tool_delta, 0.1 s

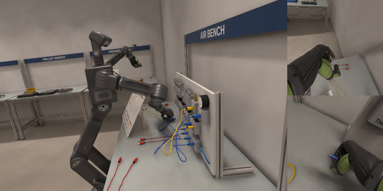R 138 552 1280, 1 95 31, 100 -3 7, 3, tips 18 32 106, 19 56 107, 7 43 73, -10 40 65, -21 39 59. L -34 144 1690, 64 73 -26, 1 -34 -94, 14, tips 17 -27 106, 18 -67 108, 6 -43 74, -9 -41 66, -22 -39 60. Base. Camera 554, -3 25 97, 99 11 0

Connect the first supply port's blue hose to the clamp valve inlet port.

R504500487500500500497t501513493i502489493m500500497r500500497l501501497 L500500500500500500499t500500501i500500500m500500500r500500500l500500500 B500500500
